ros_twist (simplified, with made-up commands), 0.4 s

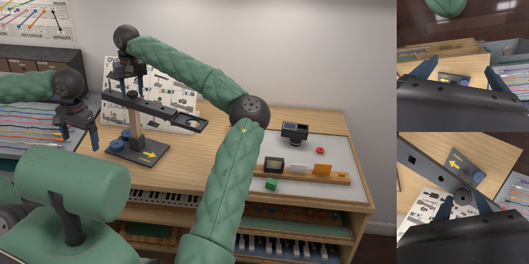R 674 296 272, 0 0 -100, -76 65 0, 51. L 393 301 237, 0 0 -100, 0 100 0, 110. Base. Camera -276 -446 966, 72 36 -59, 45 -89 2

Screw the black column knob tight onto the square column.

right_twist: {linear: {x: -0.001, y: -0.001, z: -0.002}, angular: {x: 0.00, y: 0.01, z: 0.02}}
right_gripper: {position: 0.015}
left_twist: {linear: {x: 0.000, y: 0.000, z: 0.000}, angular: {x: 0.00, y: 0.00, z: 0.00}}
left_gripper: {position: 0.110}
cmd_vel: {linear: {x: 0.000, y: 0.000}, angular: {z: 0.000}}
